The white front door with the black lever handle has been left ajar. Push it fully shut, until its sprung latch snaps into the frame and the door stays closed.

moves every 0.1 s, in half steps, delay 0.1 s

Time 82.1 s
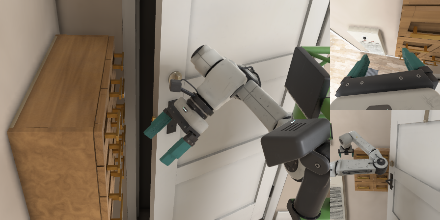C534 R498637410431567471460498592094e566637495

hold
R505498509501500498500
R510496526504502498500
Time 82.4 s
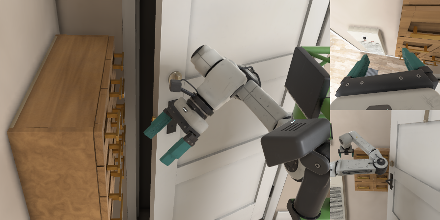C534 R499637411432567471460498592094e566637495

R520494552510504498500
R531490579515506494500
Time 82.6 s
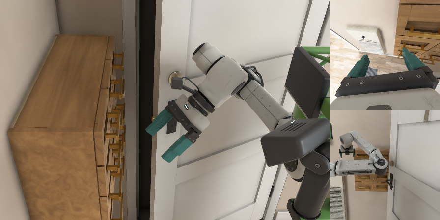C534 R500637416432568475461495592094e571637497

R538488596518506491500
R538488598519506492500
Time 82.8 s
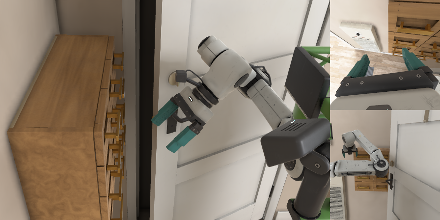C534 R505635427433572481463491592094e580637498

R536490599518506494500
R534488600518506494500
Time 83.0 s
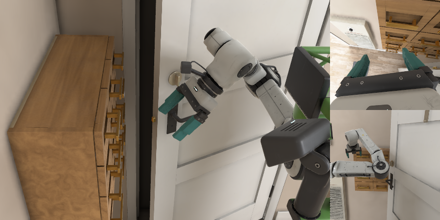C534 R509634440435575488465484592094e588637499

R533488602518506491500
R532488601518508491500
